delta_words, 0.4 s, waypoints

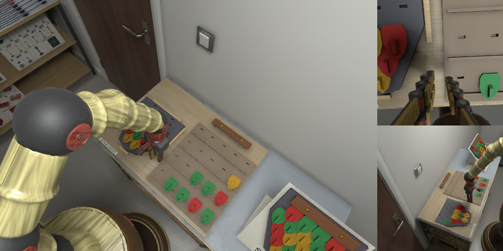R -116 955 340, -8 99 -9, 76 0 -65, 20. Base. Camera 1042, 2 89 46, 100 -2 0

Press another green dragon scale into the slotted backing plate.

R right 55 down 13 near 109 tipnear 1 B500500500
